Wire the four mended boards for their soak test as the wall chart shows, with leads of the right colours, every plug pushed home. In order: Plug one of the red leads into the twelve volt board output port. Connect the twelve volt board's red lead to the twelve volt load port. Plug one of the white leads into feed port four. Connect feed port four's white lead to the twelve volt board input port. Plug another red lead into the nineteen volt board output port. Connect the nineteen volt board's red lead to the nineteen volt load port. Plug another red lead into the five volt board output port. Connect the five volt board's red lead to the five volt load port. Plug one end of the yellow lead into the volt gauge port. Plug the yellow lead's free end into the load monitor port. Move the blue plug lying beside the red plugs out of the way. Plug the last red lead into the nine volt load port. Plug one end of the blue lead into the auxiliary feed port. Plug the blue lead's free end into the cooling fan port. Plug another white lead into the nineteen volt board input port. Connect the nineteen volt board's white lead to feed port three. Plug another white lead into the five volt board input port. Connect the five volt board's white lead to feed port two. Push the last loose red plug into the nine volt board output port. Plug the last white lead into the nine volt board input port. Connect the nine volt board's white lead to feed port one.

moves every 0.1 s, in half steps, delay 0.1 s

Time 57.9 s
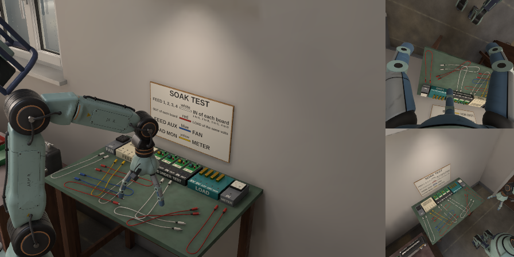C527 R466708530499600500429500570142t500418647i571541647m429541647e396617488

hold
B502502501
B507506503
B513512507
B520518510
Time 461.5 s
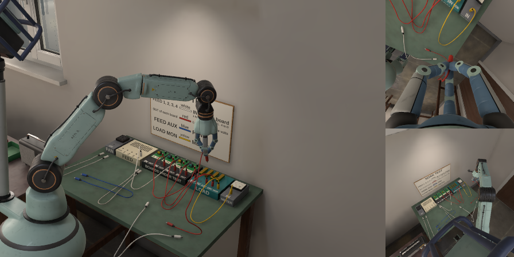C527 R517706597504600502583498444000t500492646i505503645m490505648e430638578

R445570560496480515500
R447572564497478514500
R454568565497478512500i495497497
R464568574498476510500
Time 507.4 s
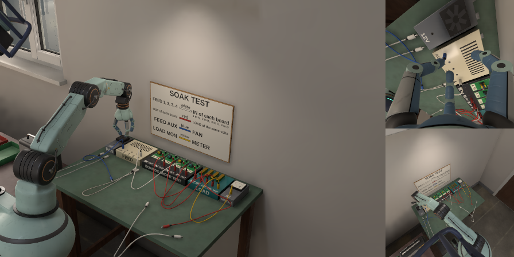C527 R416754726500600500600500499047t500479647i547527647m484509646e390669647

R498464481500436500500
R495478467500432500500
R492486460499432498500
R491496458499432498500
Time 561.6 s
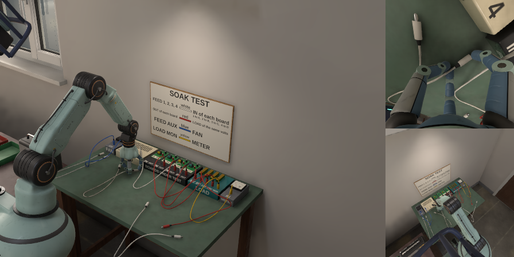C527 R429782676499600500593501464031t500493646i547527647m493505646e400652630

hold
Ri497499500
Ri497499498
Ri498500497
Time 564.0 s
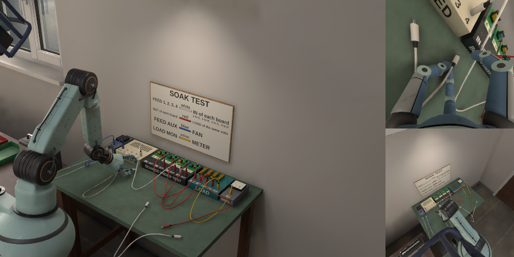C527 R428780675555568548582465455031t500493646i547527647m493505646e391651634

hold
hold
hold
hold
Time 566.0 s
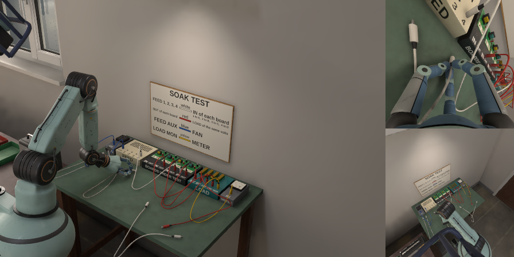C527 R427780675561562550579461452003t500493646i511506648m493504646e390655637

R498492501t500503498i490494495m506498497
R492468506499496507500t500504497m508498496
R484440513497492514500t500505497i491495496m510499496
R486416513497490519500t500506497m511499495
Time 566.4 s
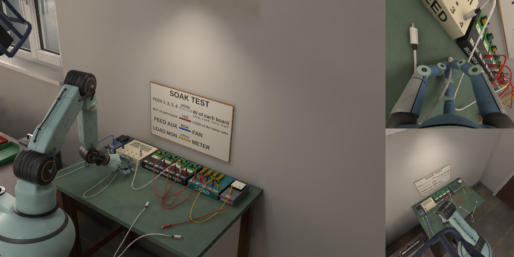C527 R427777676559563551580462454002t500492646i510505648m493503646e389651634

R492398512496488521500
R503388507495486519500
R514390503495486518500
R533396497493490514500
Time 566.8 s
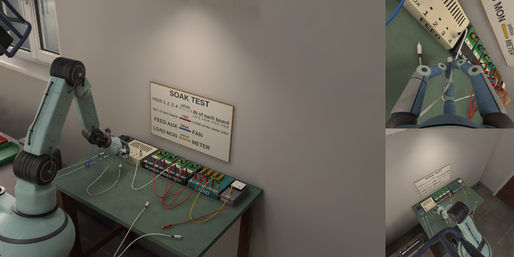C527 R424756678545572553588473462001t500493646i510505648m493503646e384632613

R555408492490494511500
R578434488483496512500
R598460484478498514500
R608486484473500514500
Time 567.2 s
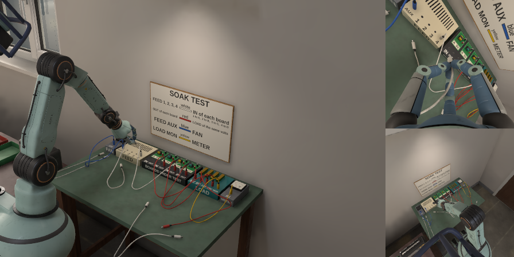C527 R435737676534580550593479469001t500493646i510505648m494503646e381623597

R611502485470498515500
R612514493468496516500
R610522503468494516500
R594538512470490517500
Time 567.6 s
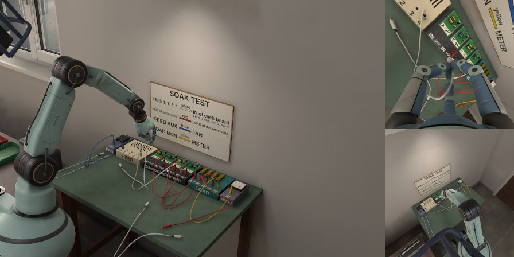C527 R459737673523592531596485475001t500493646i510505648m494503646e393630603

R581554515470488517500
R554564514470488517500
R531570511472488516500
R516572506480490513500
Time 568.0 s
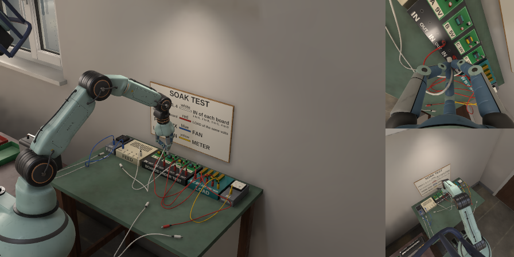C527 R476748675508599511599494486001t500493646i510505648m494504646e412649616

R506566504488494507500
R501538502
R498512501
hold
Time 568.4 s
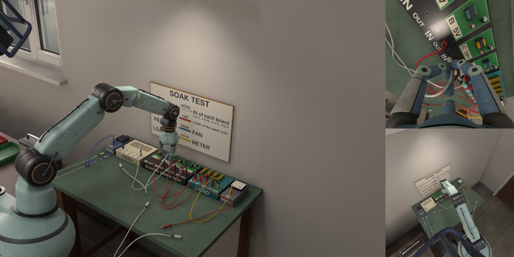C527 R478761676500600500600500491001t500493646i510505648m494504646e419662623

hold
hold
hold
R502502510t500501500m501499499
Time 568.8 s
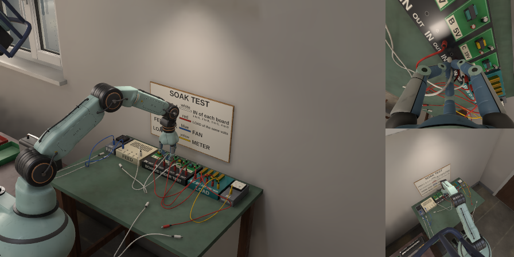C527 R478761676501600500600499491001t500493646i510505648m494504646e418662623

R503504518m502499498
R504506514t500502500m503498497
R502506504t500504499m506499497
Rt500505498m508499496
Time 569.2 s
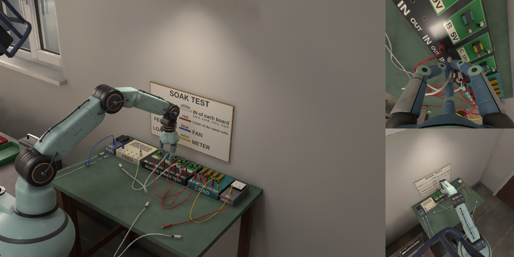C527 R478761678501600500600499491002t500492647i509505648m492503646e419664624

Rt500506497m510499496
hold
R502500499
hold
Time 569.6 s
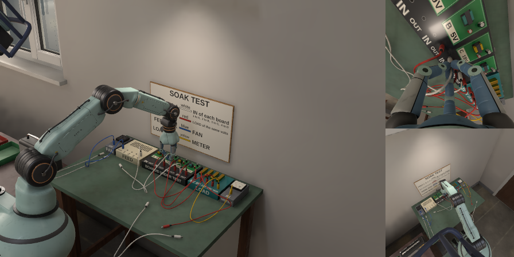C527 R478762678501600500600499491001t500493646i509506648m493504646e419664624

R499502498
R497504497
R498506496
R501508497
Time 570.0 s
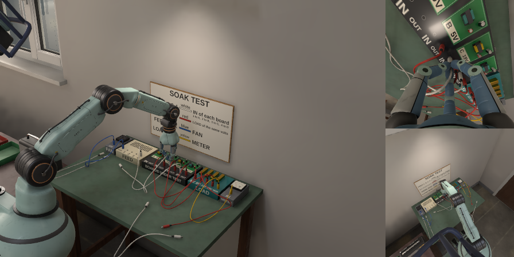C527 R478762678501600500600499491001t500493646i510506649m493504646e419664624

R501510497
R502508499
hold
hold
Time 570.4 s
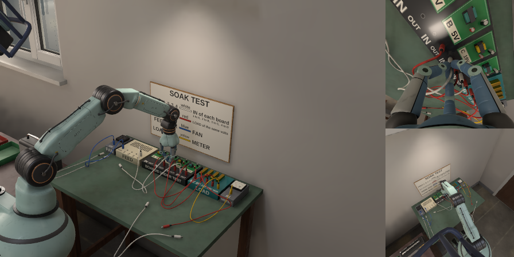C527 R478764677501600500600499491001t500493646i510506649m493504646e420665624

R500502500
hold
R501502497
hold
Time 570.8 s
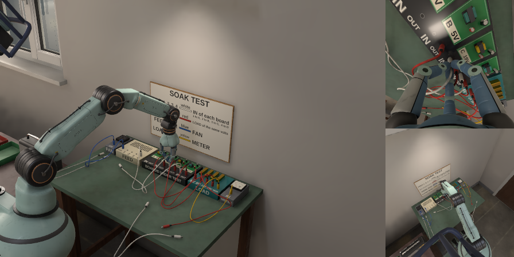C527 R478764677501600500600499491001t500493646i510506648m493504646e420665624

R502502499
hold
hold
R500504500
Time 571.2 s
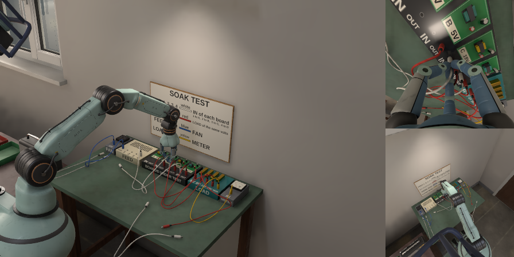C527 R479764677501600500600499491001t500493646i510506648m493504646e420665624

R499508498
R499512498
R500514500t500500499m502499499
R500514500m504498498
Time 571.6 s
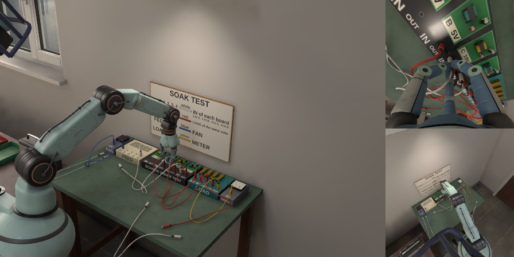C527 R479765677501600500600499491001t500494646i510506648m493504646e420665624

R499514498t500501498m505498498
R499516498t500503498m507499498
R499516498t500505497m509500497
R500516500t500507497m510501497
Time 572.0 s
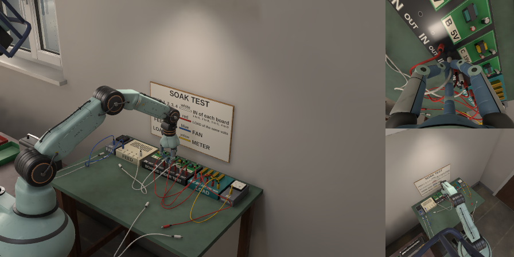C527 R479766677501600501600499491001t500492646i510504648m493502646e420665624

R498518501
R497518499
R499518498
R499514498
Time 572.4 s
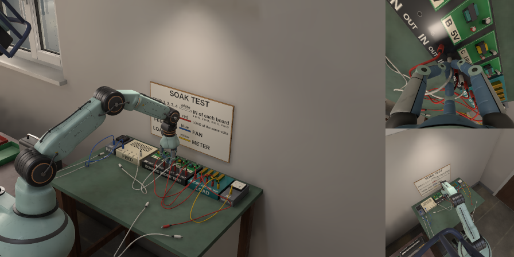C527 R479767677501600501600499491001t500493645i510505648m494503646e420666625

R499518498
R500518500
hold
hold
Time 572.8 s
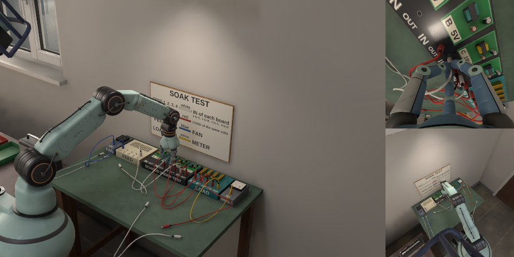C527 R479767677501600501600499491001t500493645i510505648m494503646e420666625

R500506500
R500494500
R500494500
hold
Rt500501500m501499498
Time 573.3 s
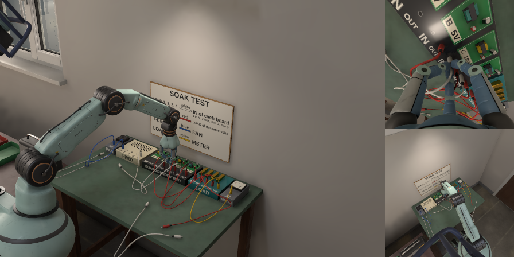C527 R479766677501600500600499491001t500493645i511505649m494503646e420665624

Rm502499497
Rt500491500i507504500m494504500
Rt500492498m494505500
Rt500492499i508505501m494505500
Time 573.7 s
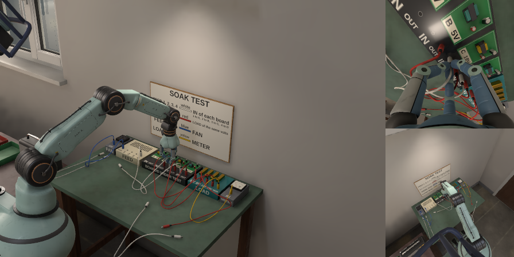C527 R479766677501600500600499491004t500491646i511505648m492504646e420665624

Rt500491500i508505501m493505501
Rt500494502i507505500m495503501
Ri507504499m497501501
Ri507504499
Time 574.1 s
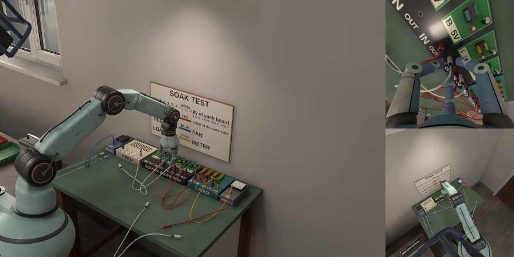C527 R479766677501600500600499491026t500480645i520512649m484510646e420665624

Ri508505499
Ri509506500
Ri510506500
Ri511506500
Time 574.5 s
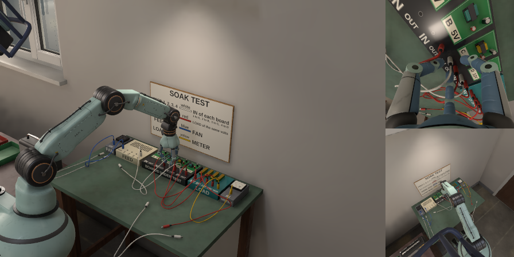C527 R479766677501600500600499491034t500479646i529517648m483509647e420665624

Ri511506499
Ri510506499
R501496502i508505499
R507470512i505503499
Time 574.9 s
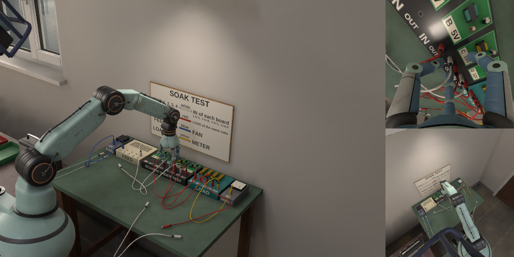C527 R479766677501600500600499491043t500479647i542524647m483509647e420665624

R514442522
R508422523498492501500
R491416519498484501500
R452438516500474500500
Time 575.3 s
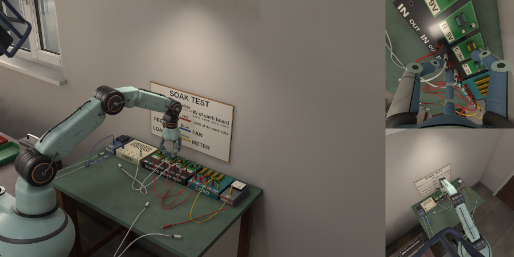C527 R480755680500600500600499494047t500479647i547527647m483509647e419665625

R414474513500464500500
R395490510500458500500
R393498509498458501500
R395502508499456503500
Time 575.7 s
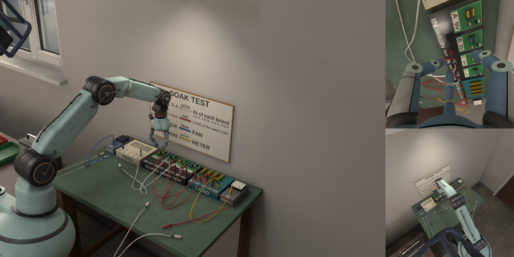C527 R465746683501600500598499519047t500479647i547527647m483509647e409653623

R395502510499456503500
R393502509499456503500
R395502508501454502500
R397504509501454502500
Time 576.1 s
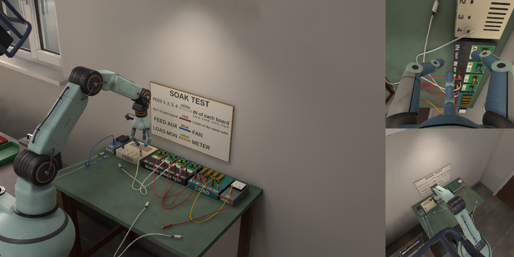C527 R441747685500600500586500550047t500479647i547527647m483509647e398644622

R399510509498454501500
R410536508498456501500
R433564505501460502500
R464586502501466502500
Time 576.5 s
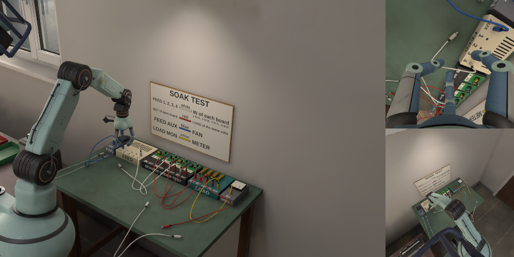C527 R420750687501600500564500577047t500479647i547527647m483509647e389640622

R490594498501474502500
R512580488501484502500
R525554483
R520528487500500500500
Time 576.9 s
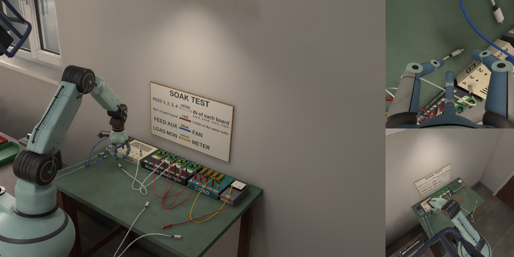C527 R416769686500600500547501588047t500479647i547527647m483509647e391646629

hold
hold
hold
R497518497499506498500
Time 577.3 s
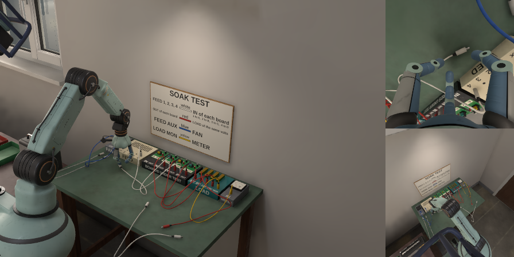C527 R418773685499600500547501588047t500479647i547527647m483509647e393648630

R496536495499510498500
R497538497499508498500
R499528498
R498516501
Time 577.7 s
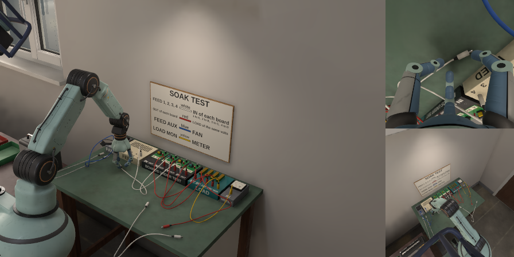C527 R418779684501600499551501586047t500479647i547527647m483509647e394651632

R498510501
R499508503
R499508503
R499506503
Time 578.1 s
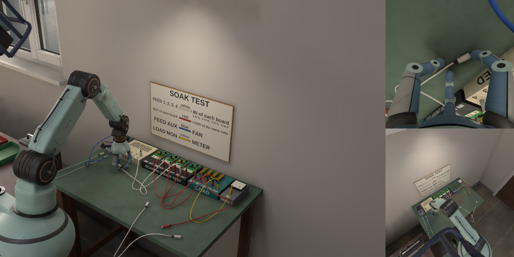C527 R418781684501600499551500586047t500479647i547527647m483509647e394653634

hold
Ri500499500
hold
Ri499499501
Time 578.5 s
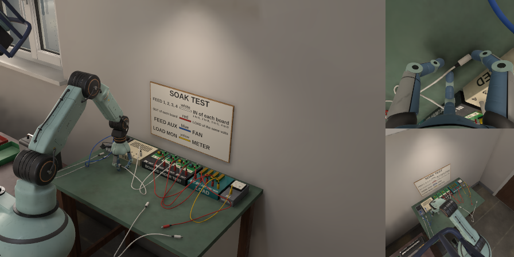C527 R417782685501600499551500586047t500479647i547527646m483509647e394653634

Rt500509501m507496500
Rt500510501
Rt500512499i498500500m508496499
Rt500508498m507496498
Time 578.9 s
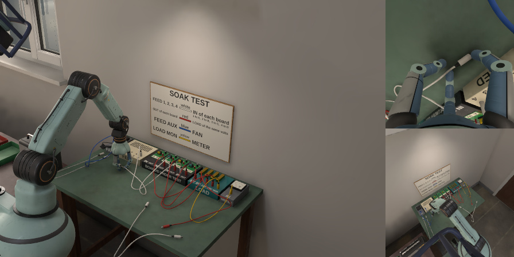C527 R417782685501600499551500586040t500486648i547527647m488507647e394653634

Ri498500499
hold
Ri500500499
hold
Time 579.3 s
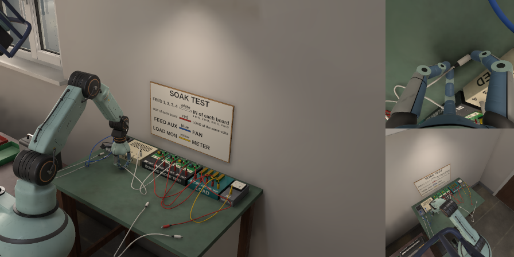C527 R417782685501600499551500586030t500493646i546527646m493504646e394653634

Ri501499500
hold
Ri501500501
hold
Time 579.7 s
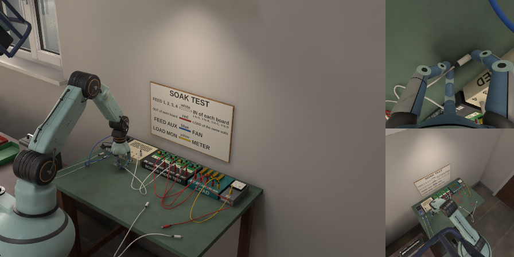C527 R417782685501600499551500586030t500493646i547527646m493504646e394653634

hold
Ri499500500
R500500500503500503500
R501498497515500509500i498500500
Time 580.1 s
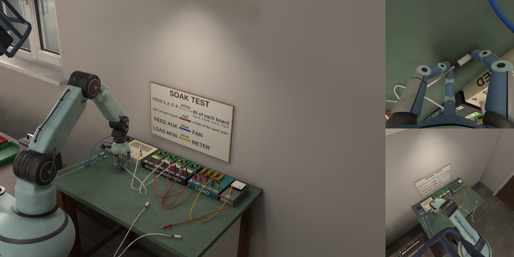C527 R417782685501600499551500586031t500493646i548527647m493504646e394653634

R502496495526498515500i499500500
R504494494529498518500
R504496494529500516500i501500500
R503496497528500514500
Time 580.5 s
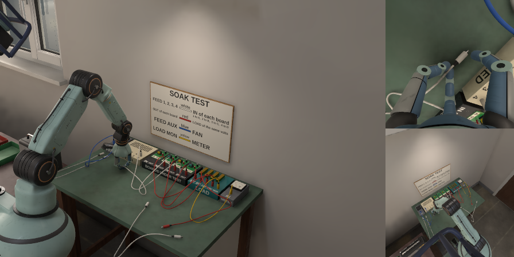C527 R417781684491598515551492586030t500493646i546527647m493504646e398650630

R503498497529500516500
R504498494529500518500
R504498494529500518500
R503498497531500517500
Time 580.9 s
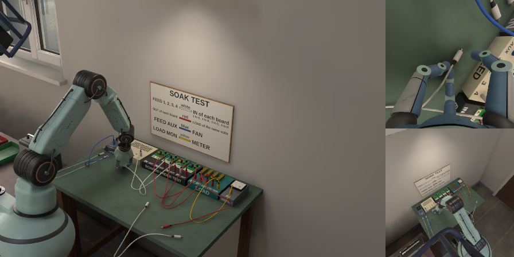C527 R418781684480591535553480582031t500493646i547527647m493504646e403650625

R503500497531498517500
R503502497532498519500
R503502497532500519500
R505502496532500519500
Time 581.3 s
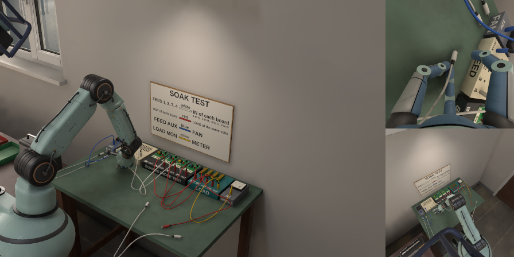C527 R418780684468577555556469576031t500493646i547527647m494504646e411653623

R503502497529500516500
R501502497517500508500
hold
hold
